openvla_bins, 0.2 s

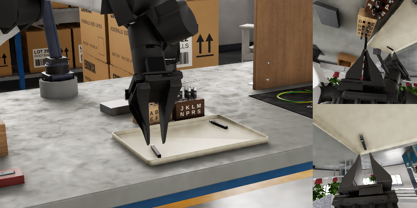R -2 59 911, 16 93 -33, 97 -8 23, 25. L -10 -81 1091, -33 94 -3, 61 19 -77, 5. Camera 330, -3 -97 -26

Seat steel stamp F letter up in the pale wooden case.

128 128 128 128 128 128 84 128 130 128 128 128 129 0
